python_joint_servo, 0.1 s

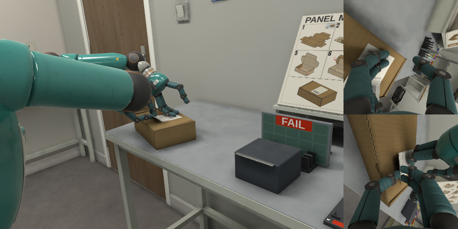R joints 87 13 -73 84 20 -100 100, 574 53 896, 76 -22 -62, 59 -19 79, 0, tips 0 -7 145, 12 5 146, -12 5 147. L joints 85 38 -61 61 -78 50 -38, 669 6 907, 27 -65 -71, 28 -65 71, 51, tips 0 35 146, 12 -32 146, -12 -34 146. Torso joints 453. Base. Camera 28 -726 1192, 60 74 -31, 75 -65 -9
right.servo_j([1.526, 0.232, -1.273, 1.472, 0.346, -1.750, 1.748])
right.gripper.move(0.000)
right.move_thumb(0.000, -0.007, 0.145)
right.move_index(0.012, 0.005, 0.146)
right.move_middle(-0.012, 0.005, 0.147)
left.servo_j([1.485, 0.655, -1.073, 1.063, -1.355, 0.867, -0.657])
left.gripper.move(0.051)
left.move_thumb(0.000, 0.035, 0.146)
left.move_index(0.012, -0.032, 0.146)
left.move_middle(-0.012, -0.034, 0.146)
torso.move(0.453)
base.move(0.000, 0.000, 0.000)

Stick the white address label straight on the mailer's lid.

right.servo_j([1.527, 0.235, -1.272, 1.470, 0.346, -1.745, 1.747])
right.move_thumb(0.000, -0.006, 0.144)
right.move_index(0.012, 0.005, 0.145)
right.move_middle(-0.012, 0.004, 0.146)
left.servo_j([1.459, 0.655, -1.073, 1.061, -1.355, 0.854, -0.679])
left.gripper.move(0.052)
left.move_index(0.012, -0.034, 0.147)
